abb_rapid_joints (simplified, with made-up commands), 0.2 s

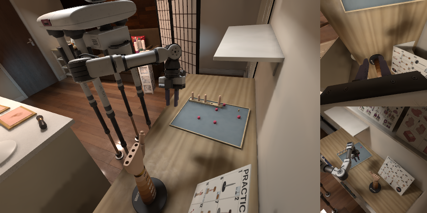R joints 66 105 -83 124 -91 100 -45, 660 -87 277, 13 -33 -93, 97 23 6, 29. Torso joints 664. Base. Camera 1012 -512 680, -57 56 -60, 76 63 -14
MoveAbsJ [65.8,104.7,-82.7,124.0,-90.8,100.3,-45.3], v10, fine, tool0;
g_MoveTo 29.1;
Set_torso [663.6];
Set_base [0.0,0.0,0.0];

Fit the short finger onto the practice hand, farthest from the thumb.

MoveAbsJ [59.8,105.8,-86.2,125.2,-87.9,96.5,-40.9], v300, fine, tool0;
Set_torso [662.7];
Set_base [-0.1,-0.1,0.0];
